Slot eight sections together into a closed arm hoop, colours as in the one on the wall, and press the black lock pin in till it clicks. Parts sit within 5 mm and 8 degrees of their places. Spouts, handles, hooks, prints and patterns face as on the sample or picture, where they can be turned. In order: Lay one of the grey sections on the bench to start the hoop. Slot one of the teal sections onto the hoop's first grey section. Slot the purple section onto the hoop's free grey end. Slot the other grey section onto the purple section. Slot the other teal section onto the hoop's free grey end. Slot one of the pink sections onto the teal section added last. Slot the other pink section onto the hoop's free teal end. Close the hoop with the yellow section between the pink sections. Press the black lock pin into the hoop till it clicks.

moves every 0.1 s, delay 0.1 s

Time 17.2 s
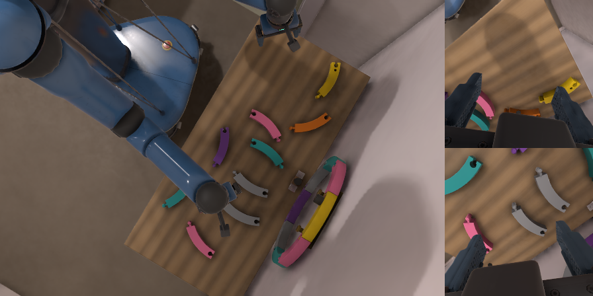C587 R498818228509599495589494544094e437787281 L540818345508599492597494524094e471787389

hold
R503500506500505498500 L503500504502504498500
R509500514501512496500 L509499510504509495500
R516500524503520493500 L515499517507516492500
R523501533505527490500 L521499523511522490460
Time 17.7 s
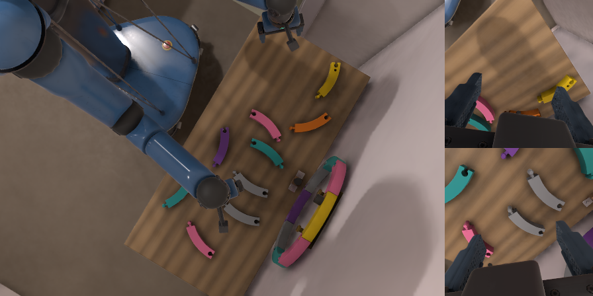C587 R502818234514599495595488528094e436788284 L543818349514599496599486509094e471787390

R526501539506532488500 L525498527515526488460
R527501540507534487500 L527498529517527488460
R527501540509534487500 L527497529518527489500
R527501540511533487460 L526497529519527491461
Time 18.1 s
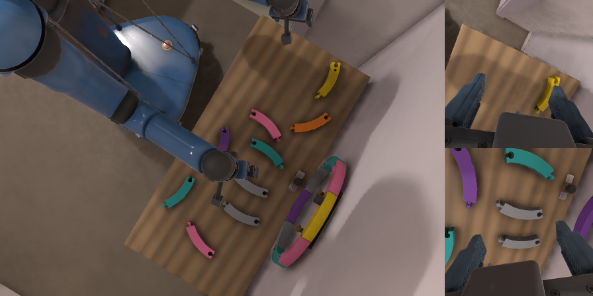C587 R516819254531595494590468471094e432791293 L557817363535593512587473459064e470787392

R527501540513532487460 L526497529521527492500
R527500540514532487460 L527497529523526492500
R526500540515532488460 L526497527523524493500
R527500540516531488500 L525496526523522494500
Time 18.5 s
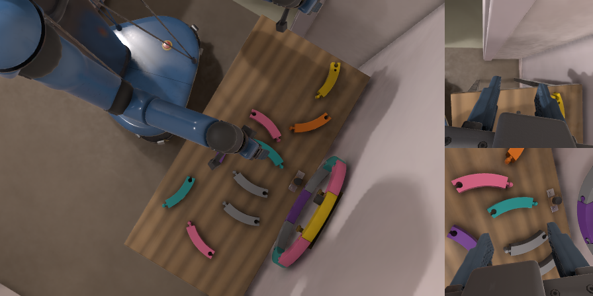C587 R526819269544589494563464431059e429792298 L567816374549583524565483426047e469788394

R527501541517530487500 L520497522520518496500
R527500541519530487500 L514498516515513498500
R526500539520528487500 L508498510509507498500
R525500537520526488500 L503499504503503499500
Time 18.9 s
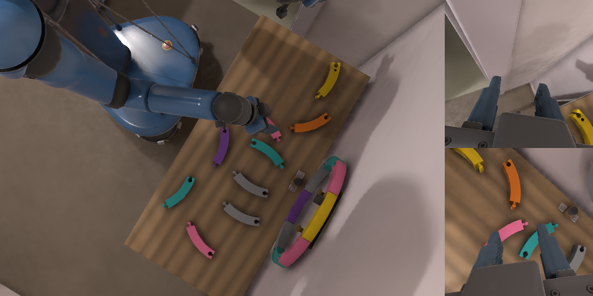C587 R538820288559581495519480404047e427793303 L574815382559574532548500412047e468789396

R520500531517522490500
R515500524514516492500
R509500514509510495500
R503500505
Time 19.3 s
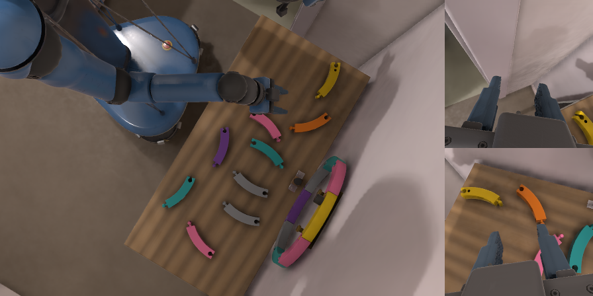C587 R545820299566574495492500400047e428793305 L574815382559574531547500412047e468789396

hold
hold
hold
R500499500
B502497495
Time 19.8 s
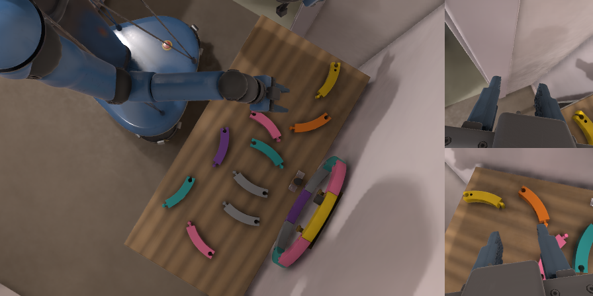C587 R545820298567574495492500400047e428793305 L574815382559574532547500412047e468789396

B508488482
B514476466
B520465451
L501500491 B524457441
